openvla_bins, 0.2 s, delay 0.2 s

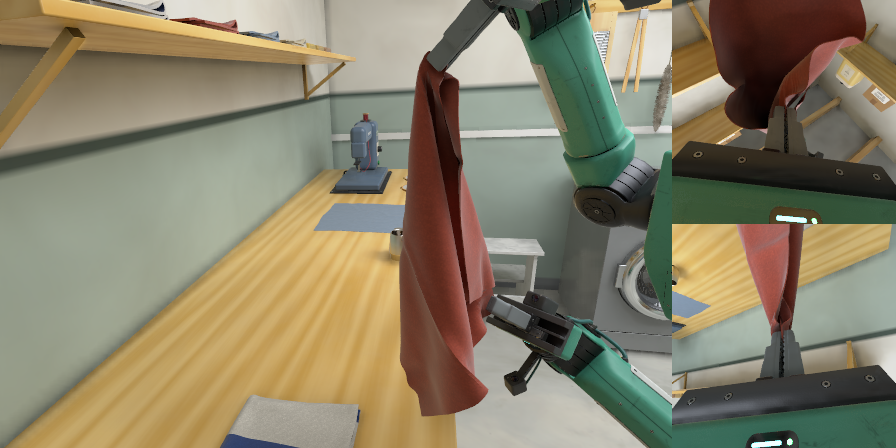R 113 -177 424, -52 53 67, -60 33 -73, 2. L 207 107 534, -77 -41 -49, 46 16 -87, 2. Camera 522, -5 -94 -34

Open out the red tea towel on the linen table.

104 123 154 130 115 119 0 122 117 125 114 142 120 0
